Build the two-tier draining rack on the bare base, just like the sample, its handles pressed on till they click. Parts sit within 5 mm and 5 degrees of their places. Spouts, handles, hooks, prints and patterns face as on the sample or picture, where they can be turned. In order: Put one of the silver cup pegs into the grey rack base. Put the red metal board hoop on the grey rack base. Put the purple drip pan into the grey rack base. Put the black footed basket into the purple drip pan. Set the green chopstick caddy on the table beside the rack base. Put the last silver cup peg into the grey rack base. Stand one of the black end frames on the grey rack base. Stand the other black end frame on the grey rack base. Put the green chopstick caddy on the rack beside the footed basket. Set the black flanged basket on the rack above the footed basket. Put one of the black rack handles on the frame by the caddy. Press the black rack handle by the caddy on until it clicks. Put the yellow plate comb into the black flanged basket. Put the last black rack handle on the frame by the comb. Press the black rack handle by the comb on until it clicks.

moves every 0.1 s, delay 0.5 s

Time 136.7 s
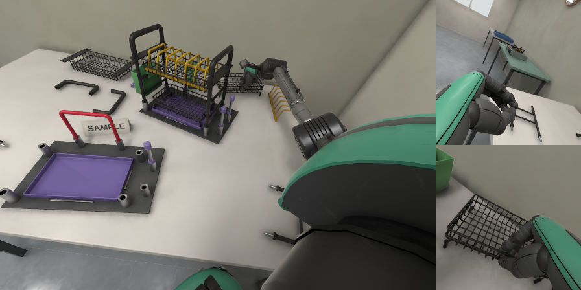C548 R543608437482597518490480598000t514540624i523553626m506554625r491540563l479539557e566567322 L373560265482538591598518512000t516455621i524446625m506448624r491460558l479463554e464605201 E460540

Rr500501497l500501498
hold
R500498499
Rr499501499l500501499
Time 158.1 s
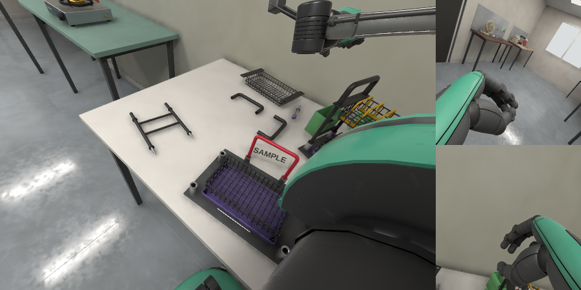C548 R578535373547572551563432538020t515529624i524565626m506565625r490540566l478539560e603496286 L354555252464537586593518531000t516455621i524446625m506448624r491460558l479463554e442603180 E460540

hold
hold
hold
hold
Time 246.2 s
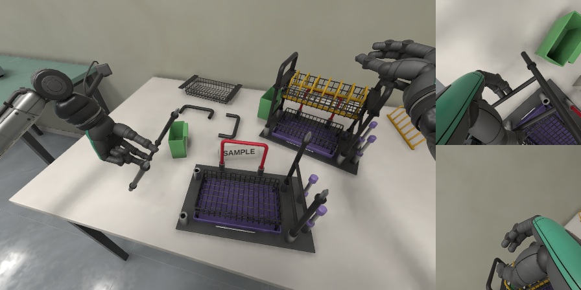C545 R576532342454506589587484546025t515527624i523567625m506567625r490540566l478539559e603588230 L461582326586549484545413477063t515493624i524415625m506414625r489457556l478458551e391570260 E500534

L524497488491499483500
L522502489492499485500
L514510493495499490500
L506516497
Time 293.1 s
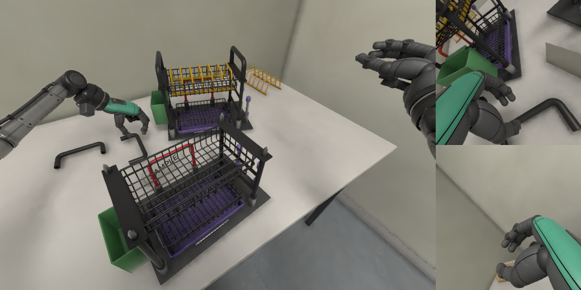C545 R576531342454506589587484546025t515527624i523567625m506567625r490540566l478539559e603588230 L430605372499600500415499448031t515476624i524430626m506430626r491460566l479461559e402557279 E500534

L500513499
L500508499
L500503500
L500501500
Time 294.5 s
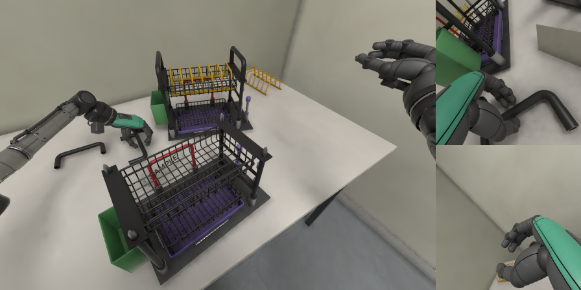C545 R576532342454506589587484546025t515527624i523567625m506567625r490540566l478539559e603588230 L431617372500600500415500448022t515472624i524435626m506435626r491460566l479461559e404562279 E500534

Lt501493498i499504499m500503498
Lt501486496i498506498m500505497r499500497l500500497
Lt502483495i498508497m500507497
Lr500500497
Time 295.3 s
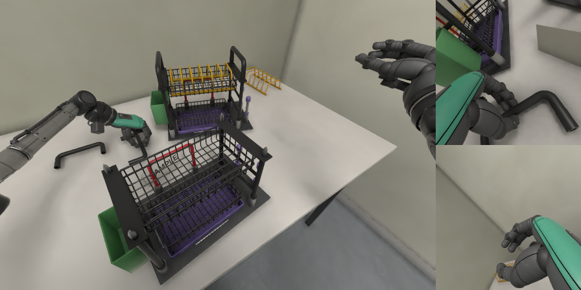C545 R576531342454506589587484546025t515527624i523567625m506567625r490540566l478539559e603588230 L431617372500600500415500448011t515468624i524442626m507441625r490460563l479461557e404562279 E500534

hold
Lr500500498l501502500
Li499506498
Lr500500499
hold
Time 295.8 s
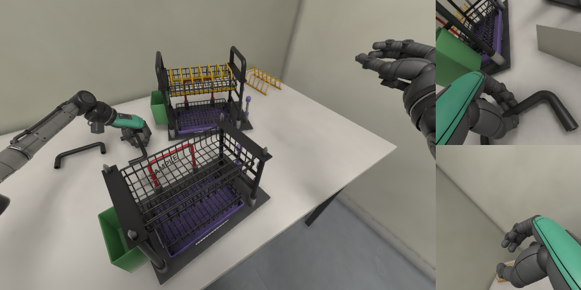C545 R576531342454506589587484546025t515527624i523567625m506567625r490540566l478539559e603588230 L431617372500600500415500448011t515468624i524442626m506442625r490460560l479459554e404562279 E500534

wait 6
L499496500
L499490500
L500482500
L500478500l500501501
L500479500
L500485500
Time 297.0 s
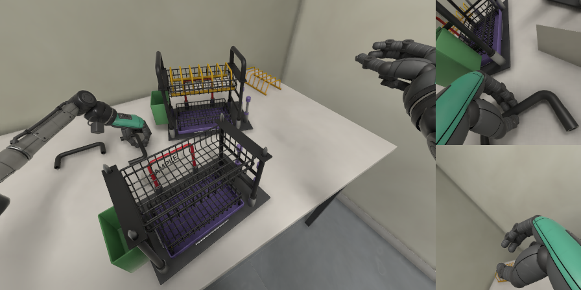C545 R576531342454506589587484546025t515527624i523567625m506567625r490540566l478539559e603588230 L431617372500600500415500448011t515468624i524442626m506442625r490459558l479461554e404562279 E500534

L501492500
hold
hold
hold
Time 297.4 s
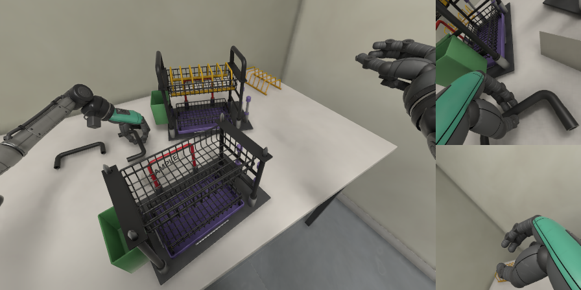C545 R576531342454506589587484546025t515527624i523567625m506567625r490540566l478539559e603588230 L430610372500600500415500448011t515468624i524442626m506442625r490459558l479462554e403559279 E500534

L504492496500501498500
L509484492500502495500
L516472487501503491500
L521464483502504488500
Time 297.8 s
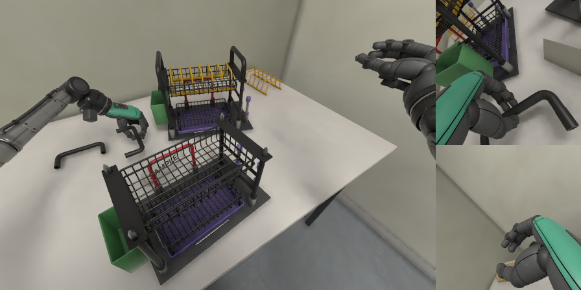C545 R576531342454506589587484546025t515527624i523567625m506567625r490540566l478539559e603588230 L430607372500600500415500448011t515468624i524442626m506442625r490459558l479462555e402559279 E500534

L526458480503505486500e484499485
L527456479503505485500e485499486
L527455479503505484500e488500488
L526455479502506484500e492501490
L526455479503506484500e493501491
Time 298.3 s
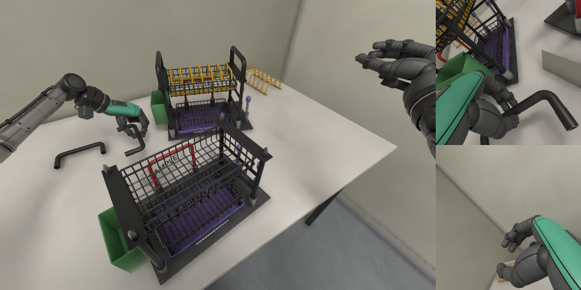C545 R576531342454506589587484546025t515527624i523567625m506567625r490540566l478539559e603588230 L435599368509600501413508451011t515468624i524442626m506442625r490459558l479462555e398559275 E500534

L526455478503506484500
L525455478502505484500
L525455479502505485500
L525455479503505485500
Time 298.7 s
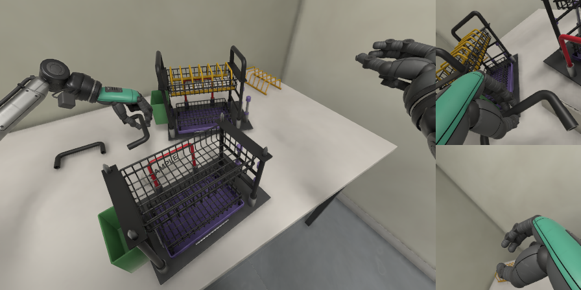C545 R576531342454506589587484546025t515527624i523567625m506567625r490540566l478539559e603588230 L445583361526596504413525457011t515468624i524442626m506442625r490459558l479462555e394559271 E500534

L525456479503506485500
L523458480502505485500
L521463482502505487500e502502501
L516472486502504490500
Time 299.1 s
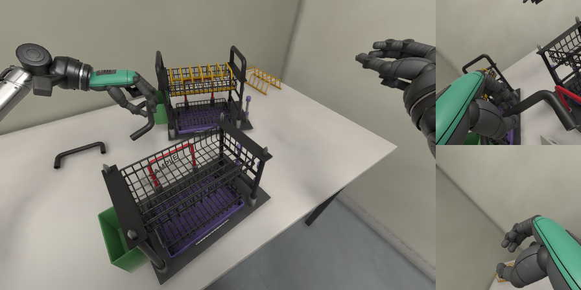C545 R576531342454506589587484546025t515527624i523567625m506567625r490540566l478539559e603588230 L456565352547588505418545465011t515468624i524442626m506442625r490459558l479462555e391559268 E500534

L511480491501503493500
L505490495500501496500
hold
L500499500
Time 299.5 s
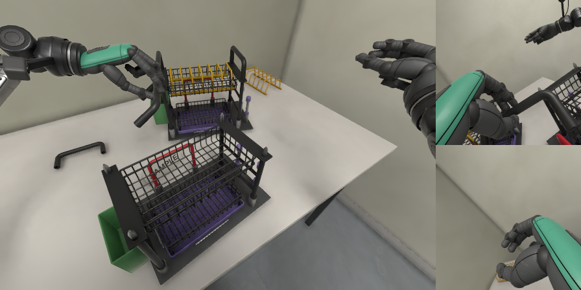C545 R576531342454506589587484546025t515527624i523567625m506567625r490540566l478539559e603588230 L468545342566575503428564473011t515468624i524442626m506442625r490459558l479462555e392561267 E500534

hold
hold
B500499502
B499498510
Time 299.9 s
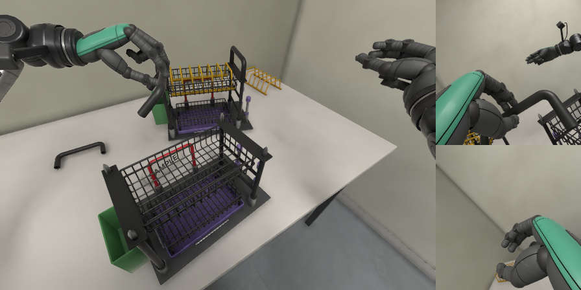C545 R576531342454506589587484546025t515527624i523567625m506567625r490540566l478539559e603588230 L472538339572570502433570477011t515468624i524442626m506442625r490459558l479462555e392562268 E500534

B498496522
B497495535
B497493546
B496491556
B495489565
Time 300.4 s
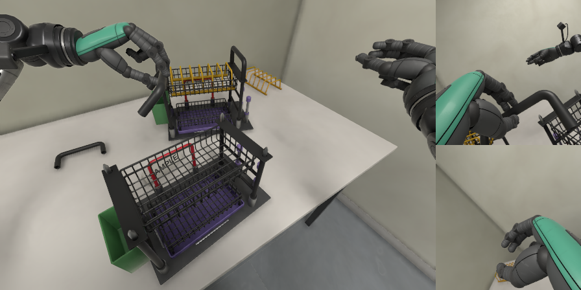C545 R576531342454506589587484546025t515527624i523567625m506567625r490540566l478539559e603588229 L472538339572569502433570476011t515468624i524442626m506442625r490459558l479462555e392562268 E500534

B494488572
B494487578
B494486582
B495486584
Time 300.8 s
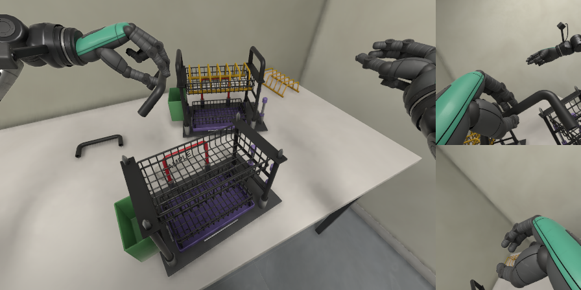C545 R576531342454506589587484546025t515527624i523567625m506567625r490540566l478539559e603588230 L472538339572569502433570476011t515468624i524442626m506442625r490459558l479462555e393562268 E500534

L500500500 B495486584
B495487582
B494487578
B494488572
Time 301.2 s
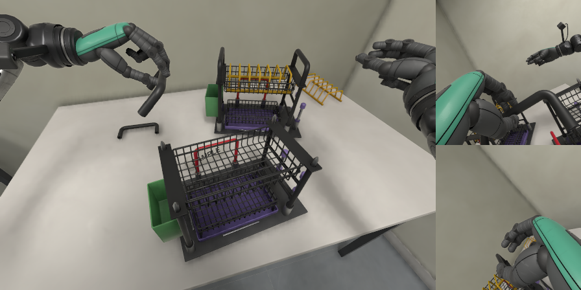C545 R576531342454506589587484546025t515527624i523567625m506567625r490540566l478539559e603588227 L472538339572569502433570476011t515468624i524442626m506442625r490459558l479462555e393562271 E500534

B495489565
B496491557
B497492547
B497494536
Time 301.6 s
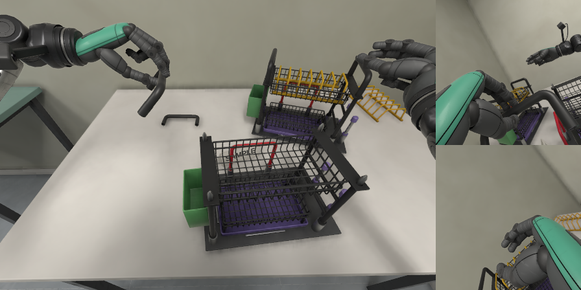C545 R576531342454506589587484546025t515527624i523567625m506567625r490540566l478539559e603588227 L472538339572569502433570476011t515468624i524442626m506442625r490459558l479462555e393562271 E500534

B498496524
B499499512
hold
hold
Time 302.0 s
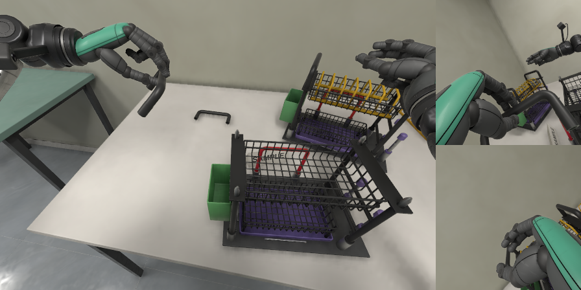C545 R576531342454506589587484546025t515527624i523567625m506567625r490540566l478539559e603588230 L472538339572569502433570476011t515468624i524442626m506442625r490459558l479462555e392562268 E500534

hold
hold
hold
hold
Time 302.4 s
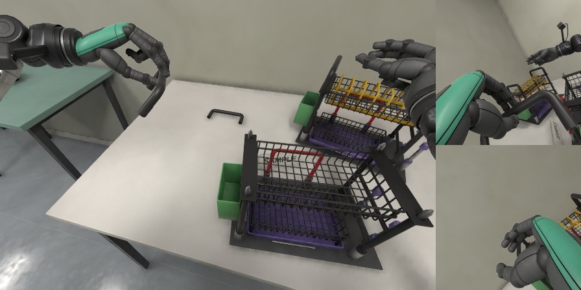C545 R576531342454506589587484546025t515527624i523567625m506567625r490540566l478539559e603588230 L472538339572569502433570476011t515468624i524442626m506442625r490459558l479462555e392562268 E500534

hold
L505497496501501497500
L512493491501502493500
L522490484502504489500
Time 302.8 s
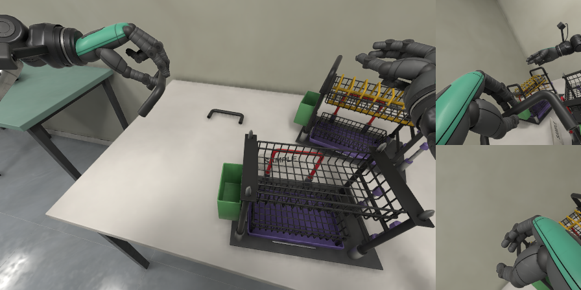C545 R576531342454506589587484546025t515527624i523567625m506567625r490540566l478539559e603588230 L472538339572569502433570476011t515468624i524442626m506442625r490459558l479462555e392562268 E500534

L528489479503505485500
L532490476504506482500
L533493475504507481500
L534496475504507481500
L533499475504507481500e527532493
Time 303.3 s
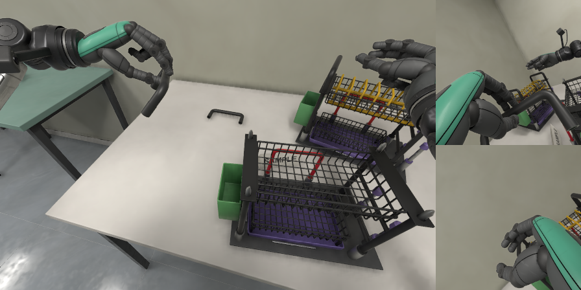C545 R576531342454506589587484546025t515527624i523567625m506567625r490540566l478539559e603588230 L477535336578563501438576479011t515468624i524442626m506442625r490459558l479462555e394565267 E500534

L533502475503507481500
L532505475503507482500
L532509475504506481500
L531512475504506481500
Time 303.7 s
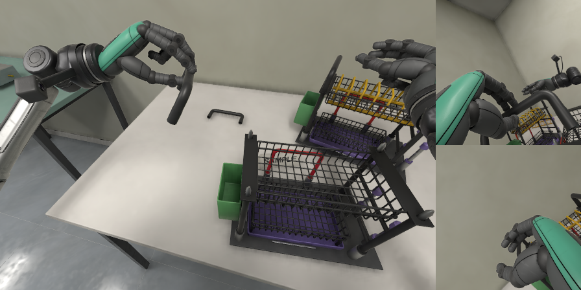C545 R576531342454506589587484546025t515527624i523567625m506567625r490540566l478539559e603588230 L490531326591542497458590488011t515468624i524442626m506442625r490459558l479462555e402577265 E500534

L528517477503506483500
L524522480503506486500
L515524487502504491500e522513483
L506521494e508507489
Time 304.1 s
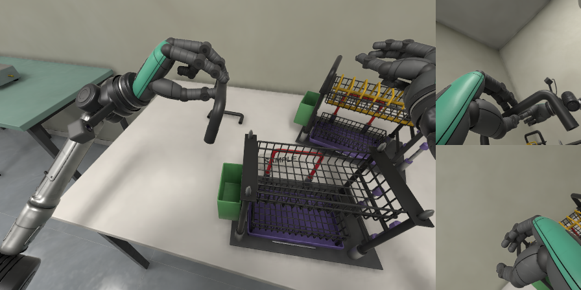C545 R576531342454506589587484546025t515527624i523567625m506567625r490540566l478539559e603588230 L503532315598517489482598496011t515468624i524442626m506442625r490459558l479462555e416590261 E500534

L500513499e500502495
L500505500500500500500
hold
hold
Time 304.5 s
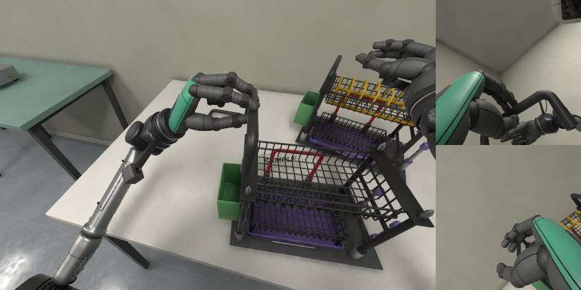C545 R576531342454506589587484546025t515527624i523567625m506567625r490540566l478539559e603588230 L512539307599499483501600500011t515468624i524442626m506442625r490459558l479462555e429599254 E500534

hold
L500502501
L500505502
L501506502
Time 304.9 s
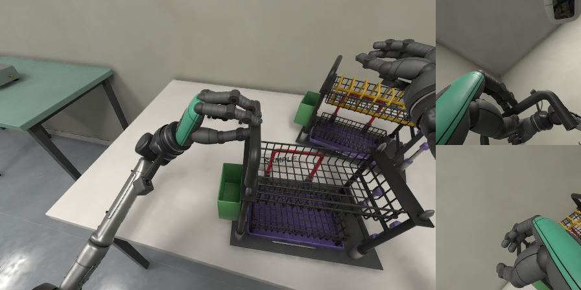C545 R576531342454506589587484546025t515527624i523567625m506567625r490540566l478539559e603588230 L513543307598497483503600500011t515468624i524442626m506442625r490459558l479462555e431600251 E500534

L501506501
L500507501
L500507500
L500508500
